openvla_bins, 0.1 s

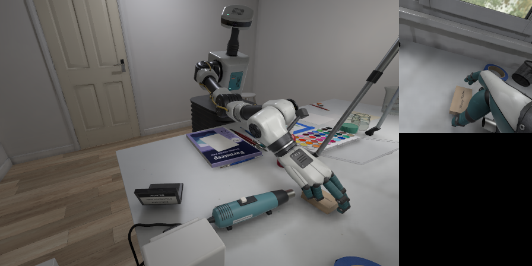R 306 151 474, 46 80 39, 33 25 -91, 92, tips 15 -7 124, 24 101 125, 7 100 125, -10 41 66, -21 39 59. Camera 1108, -4 -92 -39

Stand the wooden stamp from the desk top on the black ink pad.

128 131 129 128 128 128 244 128 128 128 128 128 128 128 128 128 128 128 128 128 128 128
